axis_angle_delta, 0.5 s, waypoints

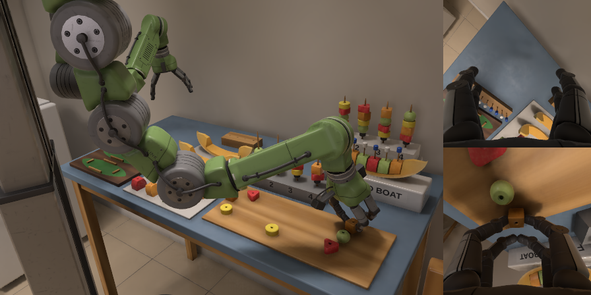R 564 -350 36, 39 3 -92, -9 100 0, 20, tips 18 -19 146, 18 17 146, -18 7 142, -18 -8 142. L 363 478 175, 15 14 -98, 94 -31 10, 126, tips 18 74 147, 18 -74 147, -18 -74 147, -18 74 147. Base. Camera 37 -910 583, 31 85 -43, 92 -38 -8

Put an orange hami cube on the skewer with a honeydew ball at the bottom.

right position: 0.0 0.0 0.9; gripper: 0.5; thumb: 0.0 1.2 -0.4; index: 0.0 -1.7 -0.6; middle: 0.0 -0.5 -0.1; ring: 0.0 0.5 -0.1
left position: 0.0 0.0 0.0
base: 0.0 0.0 0.0
